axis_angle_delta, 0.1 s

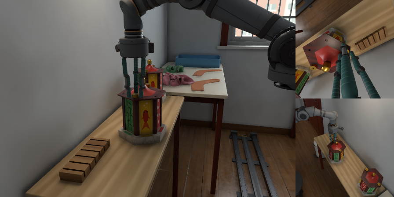R 665 -182 967, 0 0 -100, -21 98 -1, 36. Base. Camera 396 595 1214, 26 -91 -31, -96 -27 -1

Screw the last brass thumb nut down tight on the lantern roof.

position: -0.1 0.0 0.7; rotation: -0.56 0.76 0.32 0.1
base: 0.0 0.0 0.0
